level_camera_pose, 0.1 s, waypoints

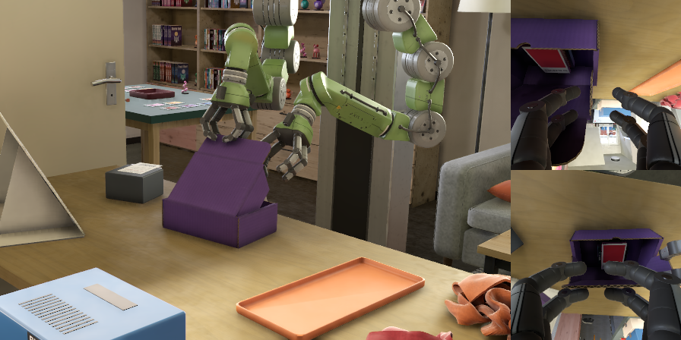R -71 330 1618, -15 97 -21, 81 0 -58, 20, tips 19 -18 131, 18 18 131, -18 18 131, -18 -17 131. L 50 367 1509, -43 67 -61, 81 -1 -59, 42, tips 18 29 147, 18 -29 147, -18 -34 146, -18 28 147. Base. Camera 1283, 1 24 97, 100 -2 0
R482582654485597479581500442020t500500500i500500500m500500500r500500500 L512592627457567439581499441042t500500500i500500500m500500500r500500500 B500500500

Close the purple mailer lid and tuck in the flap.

R482583654484596478581500441020t500499500m500499499r500499499 L521591622457566438583502444044t500501500i500498500m500494500r500502500
